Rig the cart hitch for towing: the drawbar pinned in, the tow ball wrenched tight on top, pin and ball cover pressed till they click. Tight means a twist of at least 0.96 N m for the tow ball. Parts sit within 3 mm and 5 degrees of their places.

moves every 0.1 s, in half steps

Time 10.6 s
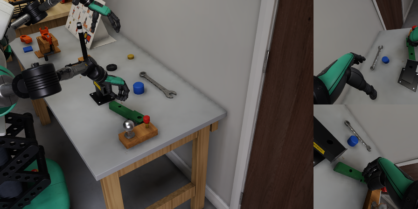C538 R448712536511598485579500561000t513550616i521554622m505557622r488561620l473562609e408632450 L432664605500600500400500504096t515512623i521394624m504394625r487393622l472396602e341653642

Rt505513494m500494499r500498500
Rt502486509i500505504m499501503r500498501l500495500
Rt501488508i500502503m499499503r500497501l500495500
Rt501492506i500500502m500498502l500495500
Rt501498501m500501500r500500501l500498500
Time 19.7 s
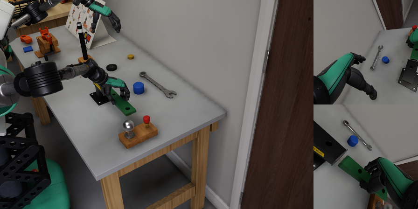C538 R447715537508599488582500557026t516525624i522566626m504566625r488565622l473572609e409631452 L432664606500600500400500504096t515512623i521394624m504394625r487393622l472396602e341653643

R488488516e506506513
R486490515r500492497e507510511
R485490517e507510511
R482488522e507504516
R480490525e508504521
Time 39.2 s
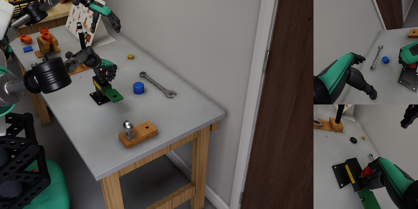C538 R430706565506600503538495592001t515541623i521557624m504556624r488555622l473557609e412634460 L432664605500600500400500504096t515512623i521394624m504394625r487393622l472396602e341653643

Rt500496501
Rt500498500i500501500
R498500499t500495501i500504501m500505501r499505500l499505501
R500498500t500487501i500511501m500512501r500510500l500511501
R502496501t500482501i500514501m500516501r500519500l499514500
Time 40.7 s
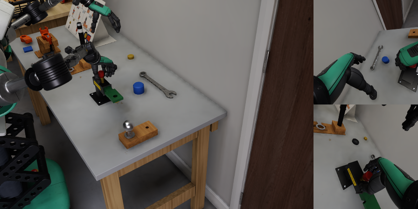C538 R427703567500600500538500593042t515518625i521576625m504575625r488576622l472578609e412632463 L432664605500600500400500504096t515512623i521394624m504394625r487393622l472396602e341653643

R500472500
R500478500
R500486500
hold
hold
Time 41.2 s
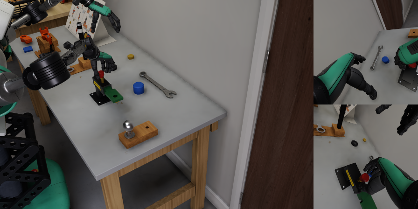C538 R427698567500600500538500593042t515518625i521576625m504575625r488576622l472578609e412630462 L432664605500600500400500504096t515512623i521394624m504394625r487393622l472396602e341653643

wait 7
R497496501t500506500i500494500m500494500r500494500l500494500
R494492501t500512500i500489500m500489500r500488500l500489500
Rt500512500i500488500m500488500r500487500l500488500
Rt500504499i500497499m500498499r500494499l500494500
R500498500t502519493i500493497m501498498
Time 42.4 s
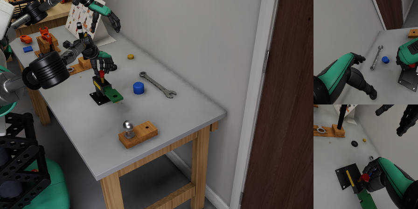C538 R427697567500600500538500593023t515528624i521565625m504566625r488563621l472566609e411630462 L432664605500600500400500504096t515512623i521394624m504394625r487393622l472396602e341653643

Rt504537482i499484493m501492495r500501500
Rt505540479i499479492m501488495
Rt506540478i499478491m500487495
Rt506541477i499476490m500486494
hold
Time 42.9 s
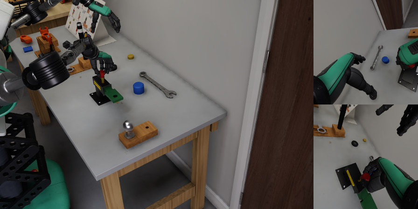C538 R426697567500600500538500593018t515532623i519565624m503567625r488564622l472566609e411630462 L432664605500600500400500504096t515512623i521394624m504394625r488393622l472396602e341653643

hold
R503498502
R504498500
R506496501
hold
hold
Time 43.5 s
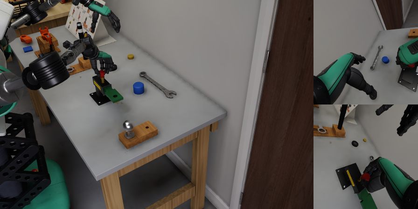C538 R426697567500600499538501593018t515532623i518565624m503567624r488564622l472566609e411630462 L432664605500600500400500504096t515512623i521394624m504394625r487393622l472396602e341653643

R501498498
R500498496
R498498496
R498498496500500500500t504536481i502477491m502487495
Rt503530486i502480493m502489496
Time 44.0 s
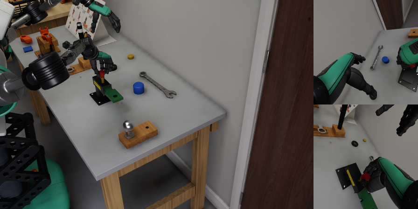C538 R426697566500600500538500593018t515533623i519565624m503567624r488564622l472566609e411630461 L432664606500600500400500504096t515512623i521394624m504394625r487393622l472396602e341653643

R497498498t502527488i501482494m502490496
Ri500483494
R498498499
R498500499
R498508499
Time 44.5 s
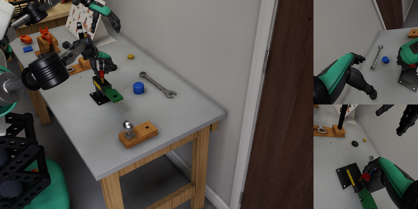C538 R426697566500600500538500593019t515532623i522565625m504567625r488564622l472566609e411630461 L432664606500600500400500504096t515512623i521394624m504394625r487393622l472396602e341653643

R498520499
R498528499t503529487i499482493m500488496
R499536497t504534483i498480492m500487495e509518501
R499540497t507540478i498479492m501488496e509518501
R501536498t507541476i498477491m501487496
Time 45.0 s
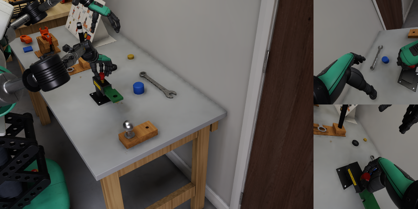C538 R426701566501600501538499593018t514533623i521565624m503567624r488564622l472566609e412632461 L432664605500600500400500504096t515512623i521394624m504394625r487393622l472396602e341653643

R499532497
R498530499m501486495
R498526499
R498522499
R499522497
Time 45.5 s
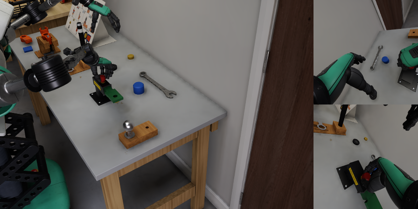C538 R426704566501600501538499593018t515534622i519566624m503568624r488564622l472566609e413633462 L432664605500600500400500504096t515512623i521394624m504394625r487393622l472396602e341653642

hold
hold
R498512499
R498502499
R500494500
R498490499
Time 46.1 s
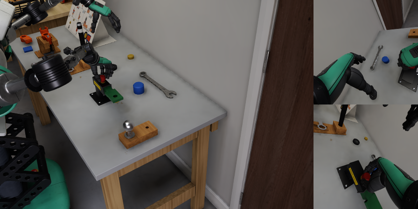C538 R426704566500600500538500593018t515534622i519566625m503568625r488564622l472566609e412633462 L432664606500600500400500504096t515512623i521394624m504394625r487393622l472396602e341653643

R498488499t506538479i501477491m501487496
Rt505531484i501481493m501489496
Rt505532484m501488496
Rt505535481i498479492m501485495
Rt506539476i498477490m501484493
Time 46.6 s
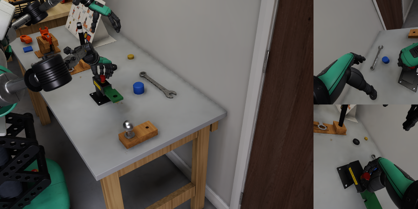C538 R426703566500600500538500593017t515535622i522565625m503569625r488564622l472566609e412632462 L432664606500600500400500504096t515512623i521394624m504394625r487393622l472396602e341653643

hold
Rt505534483i498479493m502484495r500499500l500499500
R500494500t501512496i499493498m501495499
R498496499t500499500i500501500m500501500r500501500l500501500
R498498499i500502500m500502500r500502500l500502500
Rt500499499i500502500m500502500r500503500l500503500
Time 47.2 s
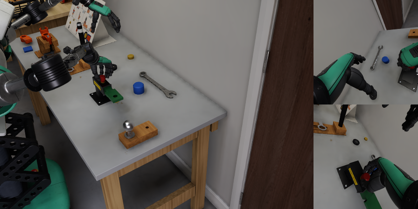C538 R426703566500600500538500593022t515532623i523566625m503571626r488565622l472567609e412632462 L432664605500600500400500504096t515512623i521394624m504394625r487393622l472396602e341653643

Rt500499500i500503500m500502500r500503500l500503500
Rt500493500i500506500m500505500r500508500l500508500
Rt500484501i499512500m500510499r500512500l500512500
Rt500481502i499516501m501514500r500514500l500514500
Rt500483501i499515500m501513500r500514500l501511500
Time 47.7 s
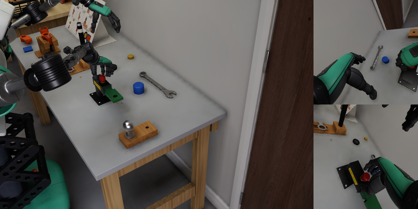C538 R426703566500600500538500593053t515515624i522582626m503584625r488580622l472582609e412632462 L432664605500600500400500504096t515512623i521394624m504394625r487393622l472396602e341653643

R498502499i499507500m501507500
Rt500495500m500501500
Rm500498500l500502500
Rl499502500
Rl499502500
R500490500
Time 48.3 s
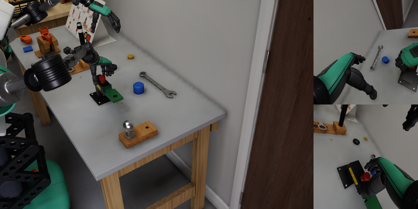C538 R426703566500600500538500593064t515507624i521586625m504587625r488587622l472589609e412632462 L432664605500600500400500504096t515512623i521394624m504394625r487393622l472396602e341653643

R501472498
R505460491500498500500
R510456480497496501500
R519462462493494503500
R528470442491492504500
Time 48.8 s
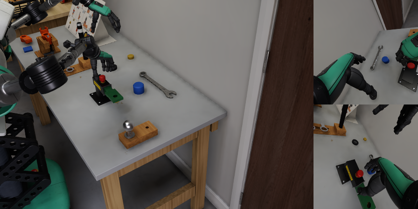C538 R429694560499600497535503594064t515507624i521586625m504587625r488587622l472589609e410631457 L432664606500600500400500504096t515512623i521394624m504394625r487393622l472396602e341653643

R539482425485490505500
R547494409482488506500
R553504399482484506500e492532453
R553510394481484505500e489530453
R553514394481484505500e490526463
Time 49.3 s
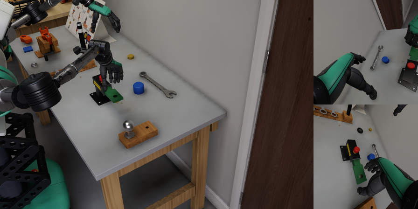C538 R441694534496598482522519596064t515507624i521586625m504587625r488587622l472589609e407637444 L432664605500600500400500504096t515512623i521394624m504394625r487393622l472396602e341653643

R553514394479484504500e490520470
R553516394479484504500e493520477
R553518394479484504500
R549524401480486502500
R544528412481488500500
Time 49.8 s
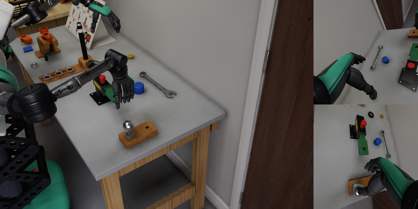C538 R455699507497594465509535593064t515507624i521586625m504587625r488587622l472589609e405642437 L432664605500600500400500504096t515512623i521394624m504394625r487393622l472396602e341653643

R537528429484490499500
R525526447488492500500
R515522467493494500500
R508516484
R504510493
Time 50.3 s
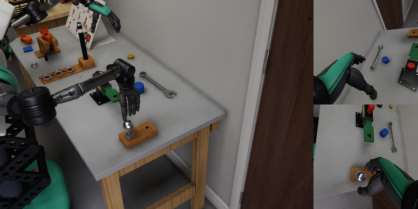C538 R460704496499591458503542591064t515507624i521586625m504587625r488587622l472589609e405644436 L432664605500600500400500504096t515512623i521394624m504394625r487393622l472396602e341653643

hold
hold
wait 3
R499496502
hold
hold
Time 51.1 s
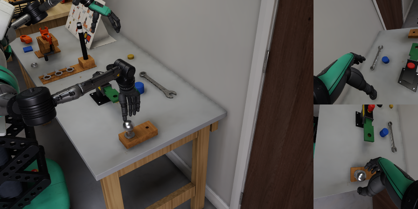C538 R460704497499591458503542591064t515507624i521586625m504587625r488587622l472589609e405644436 L432664605500600500400500504096t515512623i521394624m504394625r487393622l472396602e341653643

hold
R499516502t500502500i500498500m500498500r500498500l500498500
R499532502t500508500i500496500
R497538501t500502500i500498500
R499534502
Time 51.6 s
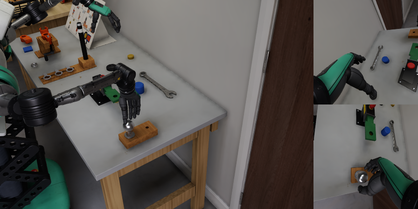C538 R460710497499591458503542591057t515512624i521583625m504585625r488585622l472587609e405646436 L432664605500600500400500504096t515512623i521394624m504394625r487393622l472396602e341653643

R498532499i500501500
R498526499
R500520500
R500514500
hold
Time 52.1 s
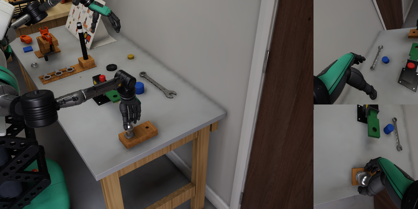C538 R460716497499591458503542591060t515510624i521584625m504585625r488585622l472587609e406647437 L432664605500600500400500504096t515512623i521394624m504394625r487393622l472396602e341653643

hold
hold
R501502498t500506500i500494500m500494500r500495500l500495500
R501504498t500511500i500489500m500489500r500489500l500489500
Rt500511500i500488500m500488500r500488500l500489500
R500500500t501507499i500498499m500500499r500495500l500497500
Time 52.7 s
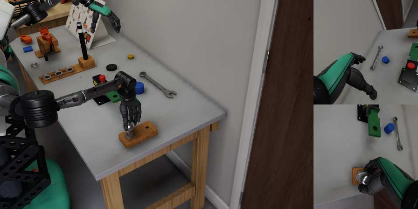C538 R460717496499591458503542591044t515515625i521574625m504575626r488575622l473577609e406647436 L432664605500600500400500504096t515512623i521394624m504394625r487393622l472396602e341653643

Rt501518497i500496499m500501499
Rt502530492i500491498m500498498
Rt502531491i499488498m500495499
Rt503533490i499483496m500490498r500499500l500498500
Ri499482496m501489498r500495500l500494500
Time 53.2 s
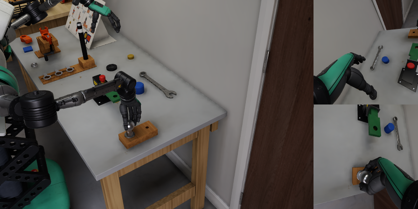C538 R460717496499591458504542591039t515521624i521573625m504576625r488575622l473577610e406647436 L432664605500600500400500504096t515512623i521394624m504394625r487393622l472396602e341653642

hold
hold
R501498503500500500500t502533489i500484496m500491498
R501492503t502533490
R501482503t502531491i499485497
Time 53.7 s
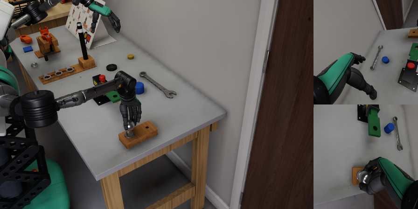C538 R460716496498591458504542591038t515521624i522573625m504576626r488570622l473572610e406647436 L432664605500600500400500504096t515512623i521394624m504394625r488393622l472396602e341653643

R500468504
R498452503t502524493i499485496m501490497
R495440511500498500500t501519495i499487497m501490497e499490502
R492430521500496500500t501516496i499489497m501491497
R485430536500492500500t501515497i499488498
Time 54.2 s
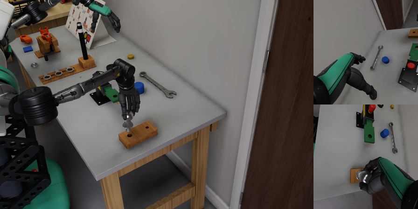C538 R459703499499591458502542591039t515522624i521575625m504577626r488570622l473572610e406645437 L432664605500600500400500504096t515512623i521394624m504394625r487393622l472396602e341653643

R481432550500488500500t501516496i499487497
R474438566500484500500t502523494i499484497m501489497
R467442581500482500500t502527492i499483496m501488497
R464448588500482500500t503530490i499481495
R462452592500480500500m500487496
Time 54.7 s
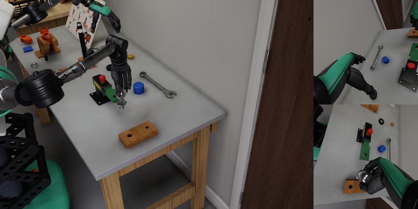C538 R452689518506591458488542590038t515522624i521575625m504577626r488570622l473572610e409637447 L432664605500600500400500504096t515512623i521394624m504394625r487393622l472396602e341653643

R462462592500480500500t503528491
R463472590500480500500
R467486576500482500500t502525493i500482496m501488497
R474496561503486499500t502523493i500483496e512500542
R482506541503490499500t501521494i499484496m501489497
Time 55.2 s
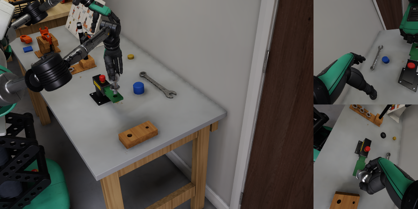C538 R444686539512591459474542587039t515522624i522575625m504577626r488570622l473572610e412632462 L432664606500600500400500504096t515512623i521394624m504394625r488393622l472396602e341653643

R490510524t501520495i499486497
R494508510500498500500t501519495m501490497
R498504503
hold
Rt502522495i499485497m500489497
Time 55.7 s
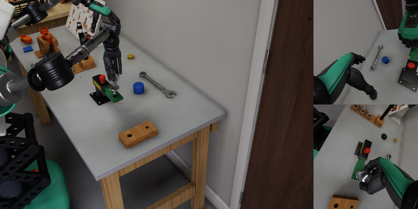C538 R444688541513591459472542586039t515522624i522574625m504577626r488570622l473572610e413633465 L432664605500600500400500504096t515512623i521394624m504394625r487393622l472396602e341653643

Rt502524493i499483496m500488496
Rt502525493
hold
Rt502524493
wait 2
R496500495502500497500
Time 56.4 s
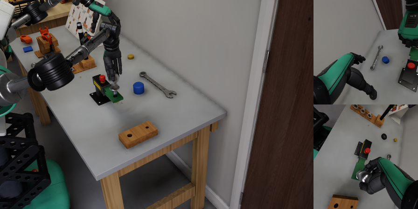C538 R444688541513591460472542586039t515522624i521574625m503577626r488570622l473572610e413633465 L432664606500600500400500504096t515512623i521394624m504394625r487393622l472396602e341653643

R492506490506500494500
R492510490506500494500
R494510491505500496500
R495510497504500498500
R498510499
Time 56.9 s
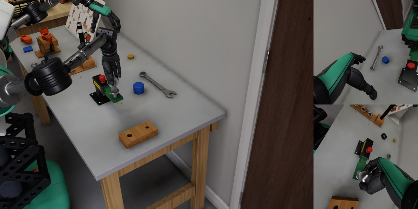C538 R443692539516592463474540588039t515522624i521574625m503577625r488570622l473572610e413634459 L432664605500600500400500504096t515512623i521394624m504394625r487393622l472396602e341653643

R497508501
R498504499
hold
hold
hold
R497500501
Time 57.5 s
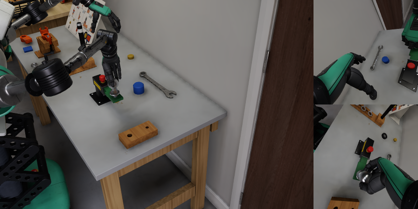C538 R443694539516592463474540588039t515522624i521574625m503577625r488570622l473572610e413635459 L432664605500600500400500504096t515512623i521394624m504394625r487393622l472396602e341653643

R497504501
R497508501
R500508500
R498504499
R497500501
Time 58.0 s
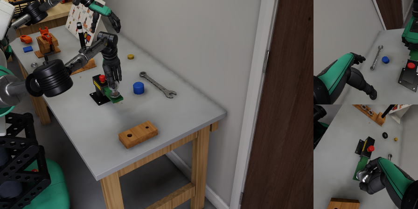C538 R443696539516592464474540588039t515522624i521574625m503577625r488570622l473572610e413636459 L432664605500600500400500504096t515512623i521394624m504394625r487393622l472396602e341653643

R497500501500508500500
R496500502500522500500
R498498503500542500500
R500498504498562499500t505526493m501489497
R499498506498586499500
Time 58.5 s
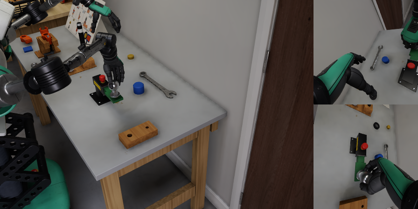C538 R443696539502591459507540591039t513521624i521573625m504576625r488570622l473572610e412633459 L432664605500600500400500504096t515512623i521394624m504394625r487393622l472396602e341653643

R500498507499606497500e490474505
R501498506501616498500e495488504
R501498506500618500500t507525493i499485496e501500506
R502498504500618500500t507524494r500497499e504502512
R502500504498616499500e508508517
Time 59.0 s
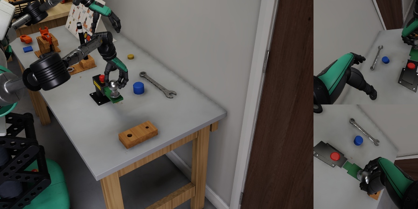C538 R443696541467592478582540541038t514522624i521573625m504577625r487570622l473572610e411631461 L432664605500600500400500504096t515512623i521394624m504394625r487393622l472396602e341653643

R501498503498616499500
R502498501498618499500e508508521
R500498500498618499500
R499500497499618502500e510512522
R499500497499618502500e510512522
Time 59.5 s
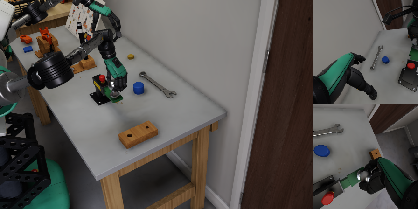C538 R445696541464591519576540448037t516523624i521574625m504577625r487570622l473572610e413632466 L432664605500600500400500504096t515512623i521394624m504394625r487393622l472396602e341653642

R499500497498618499500i499484496m501487496r500497499
R497500498498616499500e510514522
R496500500499614502500e510522513
R496500500501598503500t503524493i499483496r501497499e511524509
R496498502500576500500t502525492i499482495m501486496
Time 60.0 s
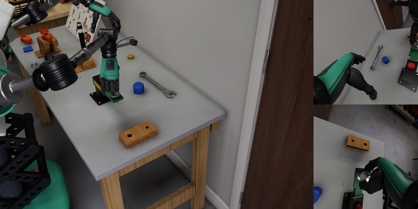C538 R446696540495592540501540408037t517523624i521574625m504577625r487569621l473572610e415636469 L432664605500600500400500504096t515512623i521394624m504394625r487393622l472396602e341653643

R495498504500544500500t502526492
hold
R497498505501504503500t501527491i499481495
hold
hold
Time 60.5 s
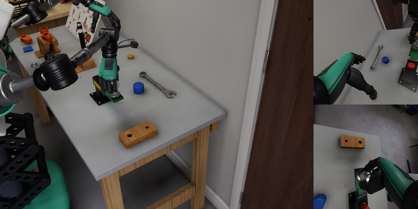C538 R446696540499592540488539409037t517524624i522574625m504577625r488569621l473572610e415636469 L432664605500600500400500504096t515512623i521394624m504394625r487393622l472396602e341653643

R493502500503500495500t501520494i499486497m500489497r500498500
R489500495505498489500t500507498i499495499m500496499r500499500
R490500496505490491500t499500500i500501500m500501500r500501500l500501500
R494498501502478497500t499500500i500501500m500502500r500502500l500502500
R499500502500458500500t498499500i500502500m500502500r500503500l500503500
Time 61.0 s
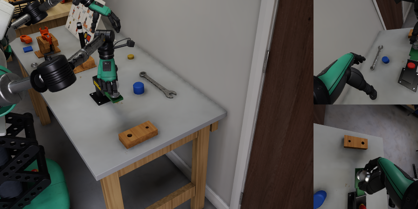C538 R445696540500591542501542409042t519521624i522577625m504579625r488570621l473573610e415635466 L432664606500600500400500504096t515512623i521394624m504394625r487393622l472396602e341653643

R501500503500436500500t498499500i500501500m500502500r500503500l500503500e502510489
R504500505502412501500t498495500i500504500m500505500r500507500l500506500
R506500506502392501500t497492500i499504500m500503500r500508500l500508500
R505498508500384500500t498494500m500501500r500507500e498508480
R502498508501382498500t499498500i499500500m500497500e502516482
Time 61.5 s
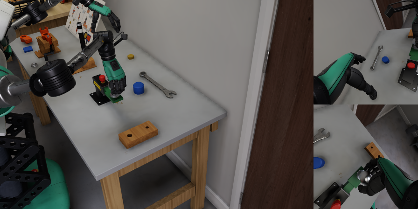C538 R445697541467591526571542443053t516513624i521581625m504582625r488580621l473582610e415637462 L432664605500600500400500504096t515512623i521394624m504394625r487393622l472396602e341653643

R499500509501382498500t499500500
R498498508500382500500
R495498509500382500500
R493498507502382501500e504520490 Le501500498
R491500506503382499500
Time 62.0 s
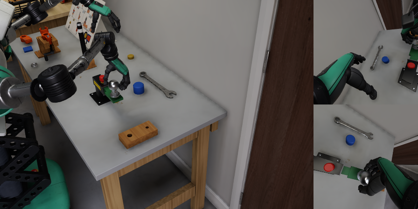C538 R444696541461590483583543535051t515514624i521580625m504580625r488580621l473582610e415641460 L432664606500600500400500504096t515512623i521394624m504394625r487393622l472396602e341654642

R493500503503382499500e501502498
R492500502502382501500
R490498501500382500500
R489500498501382498500e504502512
R490498496503382499500
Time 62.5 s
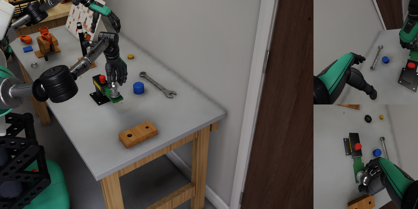C538 R443697541497590458509543590051t515513624i521580625m504580625r488580621l473582610e416642461 L432664606500600500400500504096t515512623i521394624m504394625r487393622l472396602e341654642

R491498495502382501500
R493500493502382501500e504500517
R495500492500382500500
R496498491500382500500
R496502491500380500500e502496515
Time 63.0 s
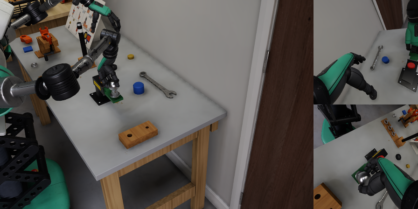C538 R443696540535591477425542550052t515513624i521580625m504580625r488580621l473582610e417643465 L432664605500600500400500504096t515512623i521394624m504394625r487393622l472396602e341654642

R502500489500382500500
R504498490500382500500
R505498491500382500500e498486511
R504500493500382500500
R506498494500384500500
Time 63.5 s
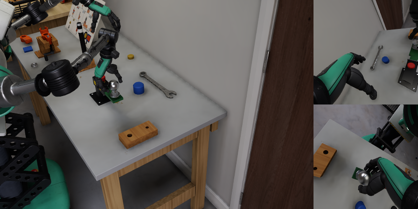C538 R444696539538590520420543458052t515513624i521580625m504580625r488580621l473582610e416640467 L432664605500600500400500504096t515512623i521394624m504394625r487393622l472396602e341654642

R505500496499400502500
R507500497500424500500
R503498499500456500500
R500498500
hold
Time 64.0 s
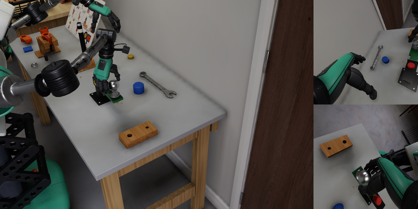C538 R444696539524591535448542426052t515513624i521580625m504580625r488580621l473582610e416640466 L432664605500600500400500504096t515512623i521394624m504394625r487393622l472396602e341654642

R500500500
hold
hold
R500500500500502500500t500505500i500495500m500496500r500495500l500497500
R498498499500504500500
R498498499500506500500t500505500i500496500m500496500r500495500l500497500
